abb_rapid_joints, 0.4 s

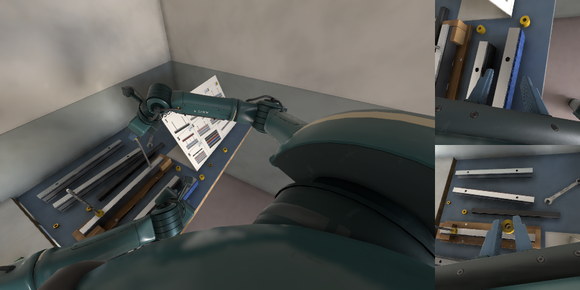R joints 62 39 -62 99 -124 62 20, 588 -111 241, 56 37 -74, 56 -83 0, 20. L joints 60 5 -105 102 -163 71 34, 373 -127 73, 54 -35 -77, -84 -27 -47, 46. Torso joints 435. Base. Camera 90 -53 605, 53 -46 -71, -66 -75 0
T_ROB_R: MoveAbsJ [61.9,39.2,-62.0,99.0,-124.2,61.9,20.3], vmax, fine, tool0;
T_ROB_R: g_MoveTo 19.8;
T_ROB_L: MoveAbsJ [59.9,5.0,-104.9,102.1,-163.2,70.8,33.9], vmax, fine, tool0;
T_ROB_L: g_MoveTo 45.7;
Set_torso [434.8];
Set_base [0.0,0.0,0.0];

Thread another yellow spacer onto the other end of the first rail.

T_ROB_R: MoveAbsJ [60.8,39.1,-62.3,98.6,-125.1,60.7,20.2], vmax, fine, tool0;
T_ROB_R: g_MoveTo 13.9;
